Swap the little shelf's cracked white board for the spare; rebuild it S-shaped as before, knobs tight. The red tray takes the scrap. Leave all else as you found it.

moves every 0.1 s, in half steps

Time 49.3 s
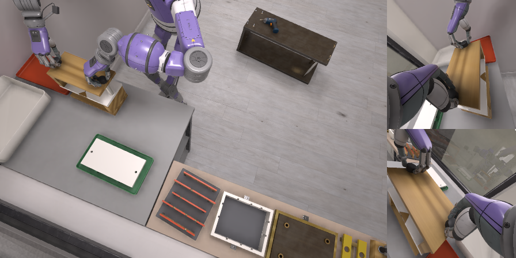C570 R361683393499600502512502401022t516530624i521566625m504568625r487563622e340635489 L412684371501600500595499532023t516470623i521434625m504432626r487438621e507644357

R496494501499390498500 L497498497500388500500
R496494500499390498500 L497498497498390501500
R497494499499400496500 L499496496498400501500
R499494498499434496500 L499496498498436501500
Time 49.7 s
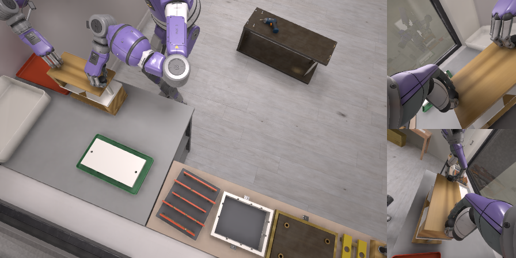C570 R361683393499600501576501435022t516530624i521566625m504568625r487562622e342638480 L411683370500600500547500588023t516471623i521434625m504433626r487438621e488651356

L501498497499476498500
R502494499
Rt500515496i500492498 Lt500490497i499506498m501505498
Rt500517495i500490497 Lt500487497i499507498m501506498
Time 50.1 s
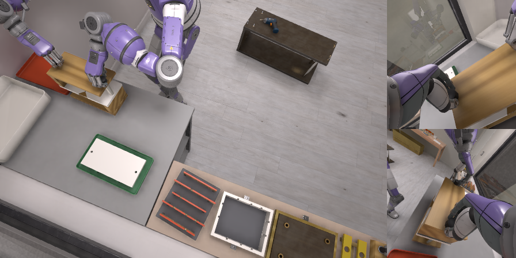C570 R361683393500600500583500444022t516529624i521566625m504568625r487562622e342639477 L411683370500600500538500593023t515471623i521434625m504433626r487438621e485652356

L500496500t501484496i499509498
L502492499t501483495e499486496
Ri499491497 L502488499t501485496m500507498r500501500e500478494
R500500500 L500500500t501483495i500510497m500508497e500500500
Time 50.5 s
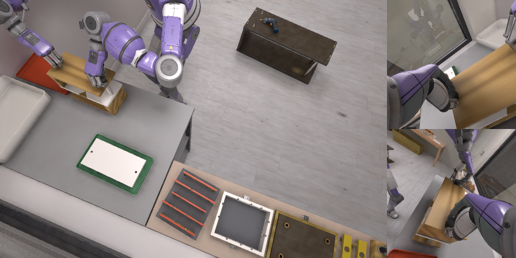C570 R361683393500600500583500444022t515530624i521566625m504568626r487562622e342639477 L411683370500600500538500593023t515471624i521434625m504433626r487438621e485650356

L501502502i500511497
Lt501482495i500512497m500509497r500502500
Li499511497
hold
hold
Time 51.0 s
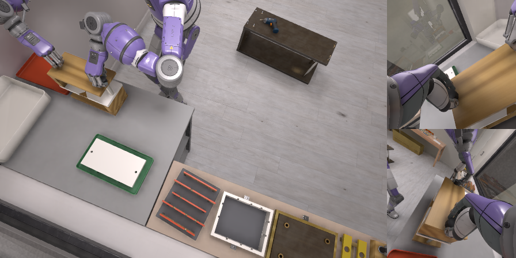C570 R361683393500600500583500444022t515530624i521566625m504568626r487562622e343639477 L411683370500600500538500593022t515471624i521435625m504433626r487441621e485651356

Rt500516495
R498498501t500508498i500496499m500496499 Lt500491498i500505499m500504499
R498498501500502500500t500499500i500501500m500500501 Lt500501500i501500500m500499500
R500498500500504500500m500501500r500501500 L500500500500502500500i500499500r500499500
R500500500500504500500t500498500i500501500m500502500r500502500 L500500500500504500500t500501500i500498500m500498500r500498500
R500502500501530502500t500498500i500502500m500502499r500503500 L502500499500530500500t500501500i499497500m500498500r500496500
